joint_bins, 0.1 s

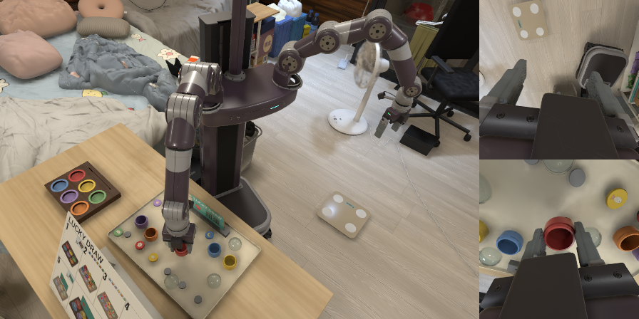R joints 35 59 18 73 1 29 -2, 443 -456 66, 1 0 -100, -55 -83 0, 46. L joints 43 47 5 89 0 39 -43, 398 503 192, 0 0 -100, 0 -100 0, 94. Torso joints 804. Base. Camera 933 -576 1023, -58 37 -73, 48 87 7

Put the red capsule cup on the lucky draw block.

138 122 132 136 128 123 127 97 128 128 128 128 128 128 128 255 128 128 128 128
